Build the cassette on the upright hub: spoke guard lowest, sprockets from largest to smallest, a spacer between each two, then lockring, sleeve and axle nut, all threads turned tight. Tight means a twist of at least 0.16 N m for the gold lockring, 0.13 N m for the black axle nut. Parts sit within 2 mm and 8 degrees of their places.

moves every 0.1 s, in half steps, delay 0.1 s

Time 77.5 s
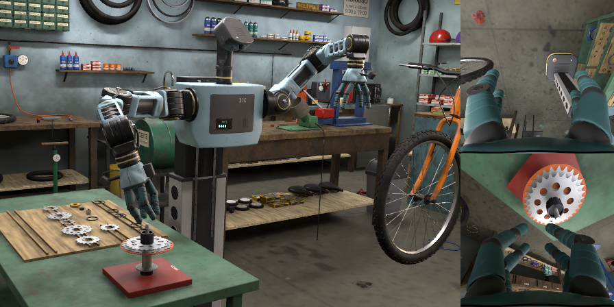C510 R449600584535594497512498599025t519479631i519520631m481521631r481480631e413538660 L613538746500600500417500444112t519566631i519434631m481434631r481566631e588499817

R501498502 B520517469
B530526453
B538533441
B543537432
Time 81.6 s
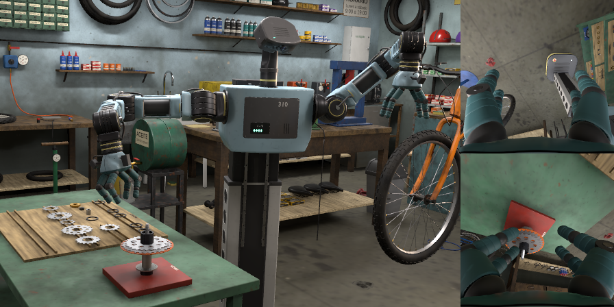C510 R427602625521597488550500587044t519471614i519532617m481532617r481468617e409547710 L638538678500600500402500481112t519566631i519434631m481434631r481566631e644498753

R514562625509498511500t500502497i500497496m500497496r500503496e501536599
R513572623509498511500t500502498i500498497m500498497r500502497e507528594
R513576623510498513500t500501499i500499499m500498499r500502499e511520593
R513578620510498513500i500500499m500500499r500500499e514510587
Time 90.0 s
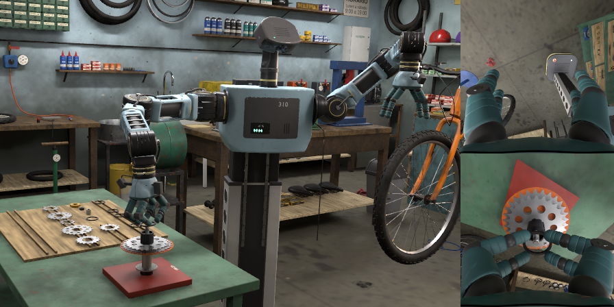C510 R448614594508600496549499587016t519484609i519516609m481518609r481482610e428544670 L639538678500600500402500481112t519566631i519434631m481434631r481566631e645499753

Ri500497499r500506496
R499504503
hold
hold
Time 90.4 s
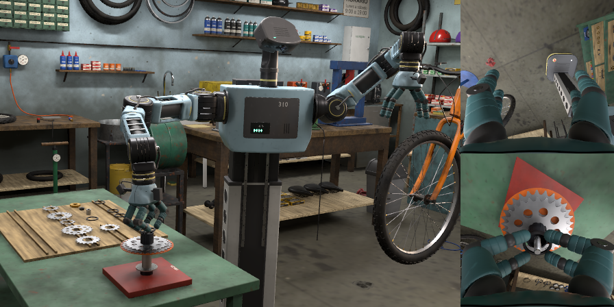C510 R448616594508600496549500587016t519484610i519516609m481518609r481482609e428545670 L639538678500600500402500481112t519566631i519434631m481434631r481566631e645499753

R499500503t500501499i500498499m500496498r500505497
hold
hold
hold
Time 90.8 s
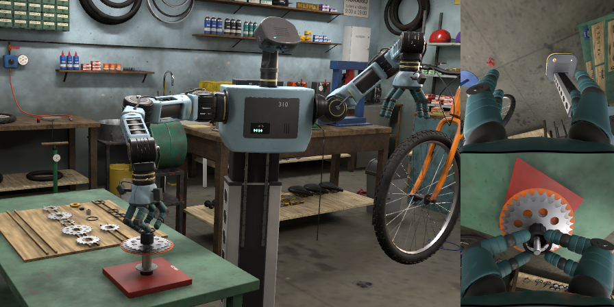C510 R448616594508600496549500587016t519484609i519516609m481518609r481482609e428545670 L639538678500600500402500481112t519566631i519434631m481434631r481566631e645499753

R500498504
hold
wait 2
R497498502
R496498500
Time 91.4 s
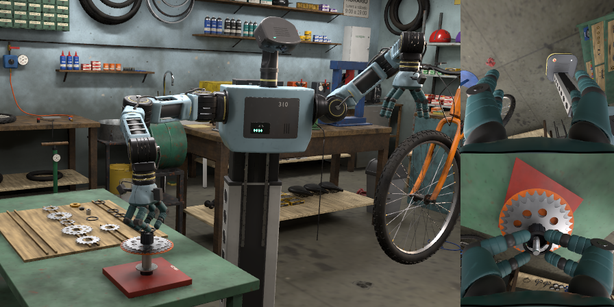C510 R448616595508600496549500587016t519484609i519516609m481518609r481482609e428545670 L639538678500600500402500481112t519566631i519434631m481434631r481566631e645499753

R496502500
R498506501
R501508502498500501500
R501506502
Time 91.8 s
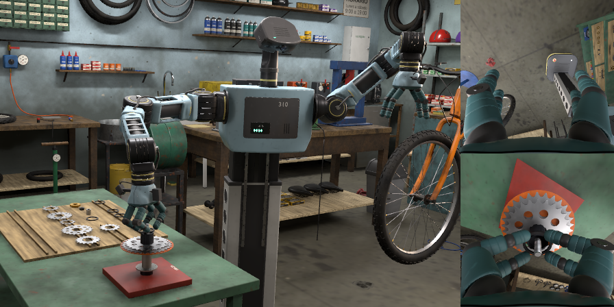C510 R448617594508600496549500587016t519484609i519516609m481518609r481482609e428545670 L639538678500600500402500481112t519566631i519434631m481434631r481566631e645499753

R503504501
R504502500
R504500500502500503500
R503500501505500509500
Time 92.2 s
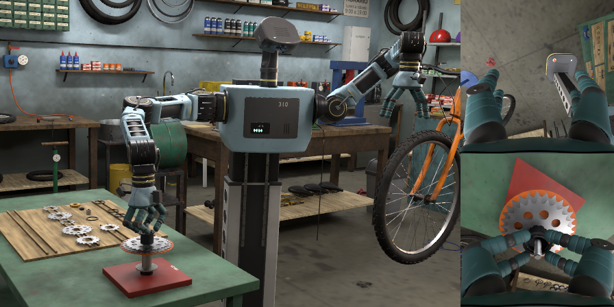C510 R448618594507600495549500587016t519484609i519516609m481518609r481482609e429545670 L639538678500600500402500481112t519566631i519434631m481434631r481566631e645499753

R501500502506500510500
R499502503506500510500
R499502503505500509500m500495497
R499500503
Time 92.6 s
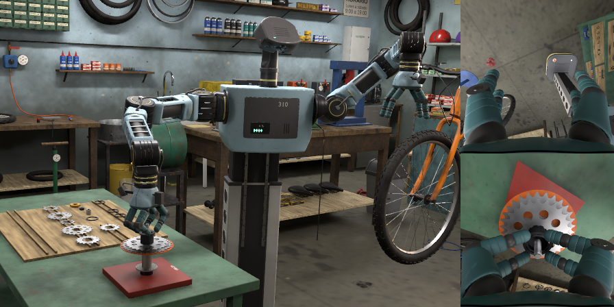C510 R448618594502600499549500587016t519484609i519517609m481518609r481482609e431545668 L639538678500600500402500481112t519566631i519434631m481434631r481566631e645499753

hold
hold
hold
hold
R501506502
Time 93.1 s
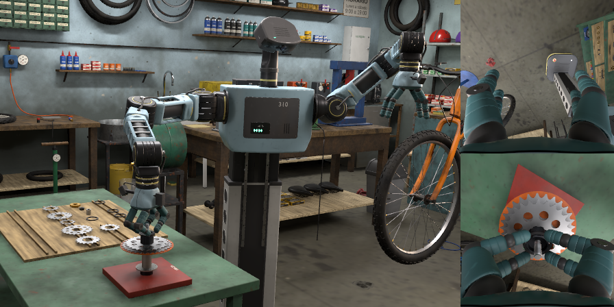C510 R448618594500600500549500587016t519484609i519517609m481518609r481482609e431545667 L639538678500600500402500481112t519566631i519434631m481434631r481566631e645499753

R501516502
R499522503
R499524503
R499522503
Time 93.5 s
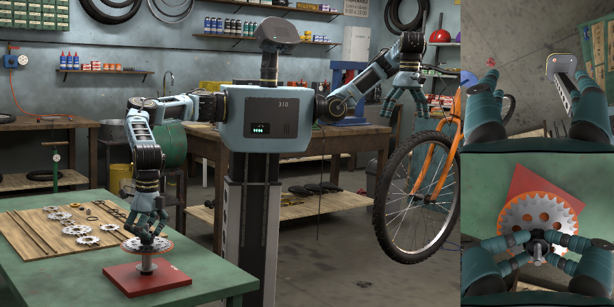C510 R448621594500600500549500587016t519484609i519517609m481518609r481482609e432546667 L639538678500600500402500481112t519566631i519434631m481434631r481566631e645499753

R501520502i500499499m500497498r500504498
Rt500501500m500499499r500501499
Rt500499500i500501500m500501500r500499500
Rt500496500i500503500m500503500r500496500
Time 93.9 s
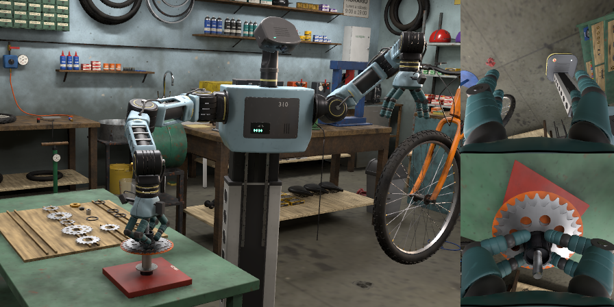C510 R448624594500600500549500587016t519484609i519517609m481519609r481482609e432547666 L639538678500600500402500481112t519566631i519434631m481434631r481566631e645499753

R499500503t500494500i500506500m500506500r500494500
Rt500494500m500504500r500496500
R499500503499500498500i500504500
hold
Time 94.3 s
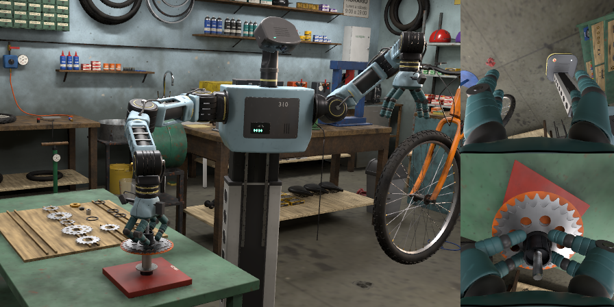C510 R448624594501600500549500587029t519477609i519523609m481523609r481477609e432547667 L639538678500600500402500481112t519566631i519434631m481434631r481566631e645499753

R499496503
R501482502
R501466502
R501444502
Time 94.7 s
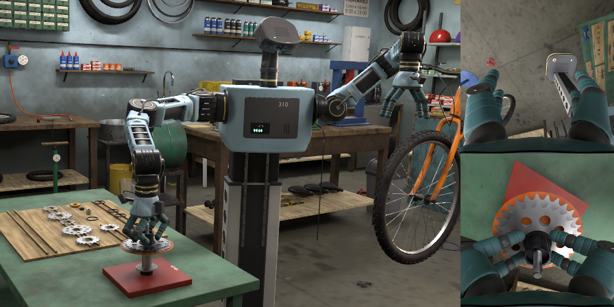C510 R448622594501600499549500587030t519477609i519523609m481523609r481477609e432547667 L639538678500600500402500481112t519566631i519434631m481434631r481566631e645499753

R499428503
R499416503
R499412503
R499418503
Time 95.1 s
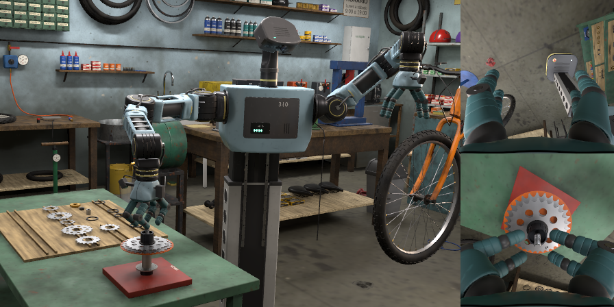C510 R448610594501600499549500587030t519477609i519523609m481523609r481477609e430542669 L639538678500600500402500481112t519566631i519434631m481434631r481566631e645499753

R499430503
R499454503
hold
hold
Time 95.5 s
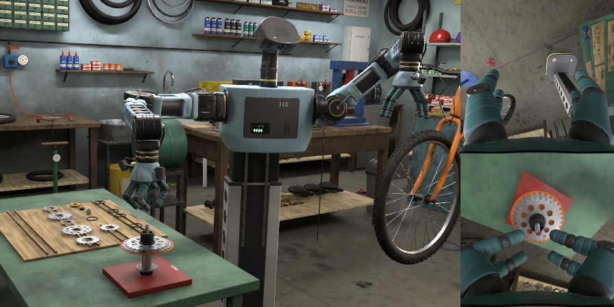C510 R448601594501600499549500587030t519477609i519523609m481523609r481477609e429540669 L639538678500600500402500481112t519566631i519434631m481434631r481566631e645499753

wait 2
Rt500498502i500502502m500501502r500498502
R501498502t500489512i500511512m500510512r500489512
Rt500476520i500526521m500526521r500474521
Rt500464518i500534519m500535519r500466519
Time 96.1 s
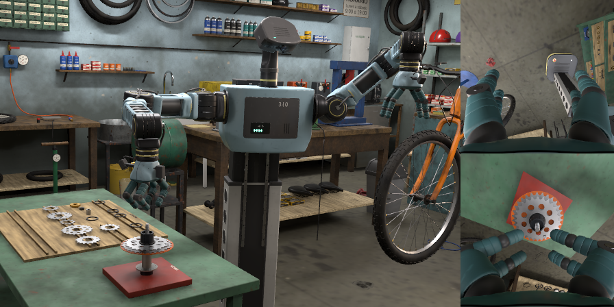C510 R448600594501600499549500587043t519470618i519529616m481529617r481471617e429540669 L639538678500600500402500481112t519566631i519434631m481434631r481566631e645499753

Rt500470509i500531510m500531510r500469510
Rm500520503
Ri500510500m500510500r500490500
Rt500498500
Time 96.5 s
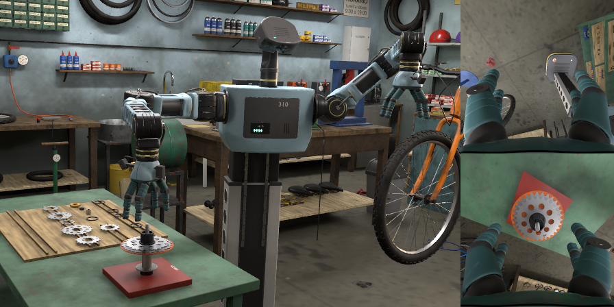C510 R448600594501600499549500587112t519435631i519563631m481564632r481437631e429540669 L639538678500600500402500481112t519566631i519434631m481434631r481566631e645499753

Rm500501499
R493500509500496500500t500512500i500488500m500488500r500512500
R481500523500492500500t500512500r500512500
R466500544500486500500t500510499i500489499m500489499r500510499
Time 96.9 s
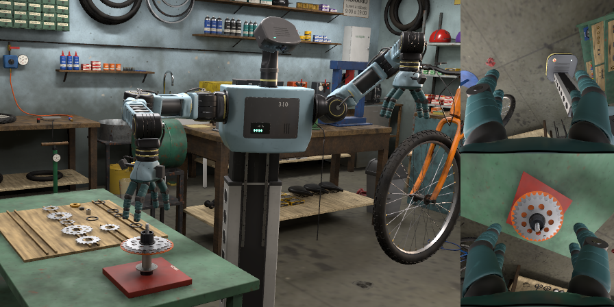C510 R447601595501600499548500588097t519444632i519558632m481558632r481443632e428540670 L639538678500600500402500481112t519566631i519434631m481434631r481566631e645499753

R449500563500480500500t500508499i500491499m500491499r500509499
R434502581500472500500t500503500i500496500m500497500r500504500
R423502594500466500500t500504500i500496500m500497500r500503500
R415506604501464502500t500503500i500496500m500496500r500503500
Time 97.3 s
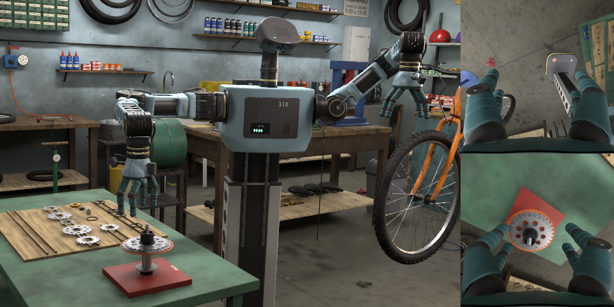C510 R437601607501600499535501594084t519450631i519550631m481551631r481449631e419541682 L639538678500600500402500481112t519566631i519434631m481434631r481566631e645499753

R413512608503462501500t500507501i500490501m500490501r500509501
R412524610503462501500t500502500i500497500m500498500r500502500
R413534608503460501500t500499500i500501500
R413540608503460501500e475518606 Le500500500
